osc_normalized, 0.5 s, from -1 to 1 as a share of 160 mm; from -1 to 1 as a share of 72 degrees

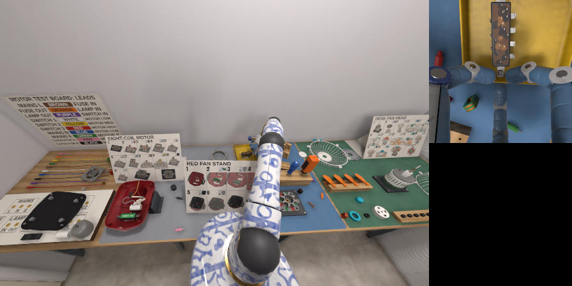R 585 -306 863, 4 28 -96, 81 -57 -13, 14, tips 0 -15 132, 13 8 133, -13 7 133. Base. Head -15 45. Camera 19 130 1612, 68 -18 -71, -26 -97 0

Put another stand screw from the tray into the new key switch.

[0.002, 0.013, -0.057, 0.000, 0.001, -0.007, 0.80, 0.000, 0.000, 0.000, 0.000, 0.000, 0.000, 0.000, 0.000, 0.000, 0.000, 0.000, 0.000, 0.000, 0.000]
